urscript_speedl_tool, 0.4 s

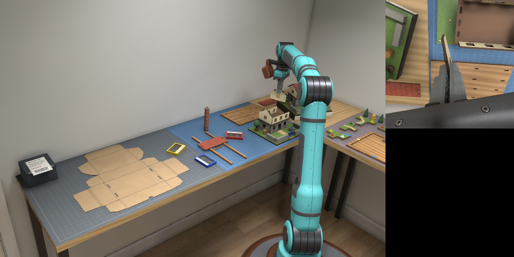R 490 759 1880, -1 100 0, -58 0 -81, 3. Base. Camera 942, 1 47 88, 100 -3 0

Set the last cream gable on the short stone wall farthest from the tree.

speedl(in_tool([0.093, 0.045, 0.095, 0.00, 0.01, 0.49]), a=5)
rq_move(255)
set_base([0.000, 0.000, 0.000])
